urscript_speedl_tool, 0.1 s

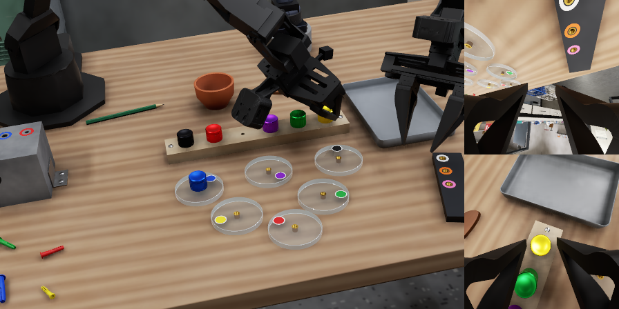R 101 501 813, 41 87 29, 57 1 -82, 40. L 207 462 660, -39 71 -59, 84 0 -55, 36. Camera 1258, -5 57 82, 100 9 0

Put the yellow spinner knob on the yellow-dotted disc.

speedl(in_tool([0.000, 0.000, 0.000, 0.00, 0.00, 0.00]), a=5) # right
rq_move(113) # right
speedl(in_tool([0.000, 0.000, 0.000, 0.00, 0.00, 0.00]), a=5) # left
rq_move(116) # left
